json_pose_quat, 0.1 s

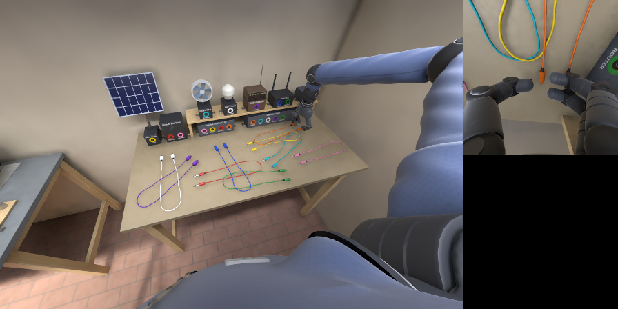R 812 -682 896, 10 -17 -98, 98 20 7, 25, tips 0 -24 158, 15 23 160, -15 23 160. Base. Head -15 49. Camera 132 -29 1562, 63 -16 -76, -26 -97 0
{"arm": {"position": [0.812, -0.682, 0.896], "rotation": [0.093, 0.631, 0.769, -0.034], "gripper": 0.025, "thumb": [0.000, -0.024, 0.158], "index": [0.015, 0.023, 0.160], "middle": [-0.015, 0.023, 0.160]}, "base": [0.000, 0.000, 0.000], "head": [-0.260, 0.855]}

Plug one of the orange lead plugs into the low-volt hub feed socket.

{"arm": {"position": [0.816, -0.681, 0.876], "rotation": [0.092, 0.618, 0.780, -0.032], "gripper": 0.017, "thumb": [0.000, -0.020, 0.157], "index": [0.015, 0.019, 0.159], "middle": [-0.015, 0.019, 0.159]}}
